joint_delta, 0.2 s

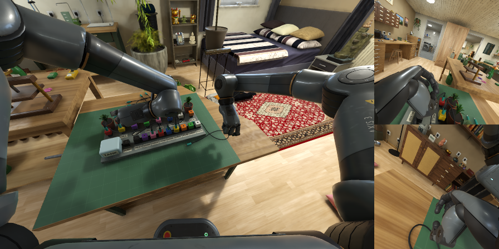R joints 92 53 -108 72 -56 101 17, 503 -209 66, -1 0 -100, -98 -19 1, 7, tips 17 29 107, 25 63 109, 6 44 75, -13 40 67. L joints 123 40 -128 100 -89 109 31, 505 244 192, 57 61 -55, 66 -74 -13, 0, tips 13 -44 105, 24 -49 106, 6 -44 68, -13 -41 60. Torso joints 514. Base. Head -1 47. Camera 129 -2 528, 68 -2 -74, -3 -100 0

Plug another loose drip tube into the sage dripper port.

R468484496481489471486501t500500500i500500500m500500500r500500500 Lt503491495i500508495m500500497r500499497 B500500500
